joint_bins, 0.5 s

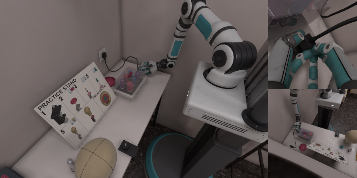R joints 50 70 102 -74 -65 104, 557 -259 70, 86 32 -39, 30 -95 -10, 26, tips 0 -38 155, 4 1 141, 7 11 146, -4 11 145, -6 1 142. Torso joints 836. Base. Camera 204 607 772, 30 -65 -70, -90 -44 3

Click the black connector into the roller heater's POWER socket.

128 128 128 128 128 128 23 128 119 132 133 128 132 136 141 137 122 141 138 128 128 128 128 128 128 128
